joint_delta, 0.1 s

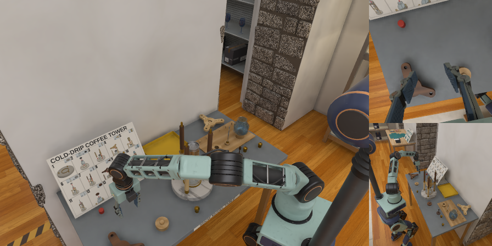R joints -55 56 -44 68 33 64 30, 588 313 915, 12 -5 -99, -29 -96 2, 66. Torso joints 331. Base. Camera 62 721 1846, 42 -66 -62, -85 -53 -1

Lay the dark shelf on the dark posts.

R502569500416526510550500 B500500500
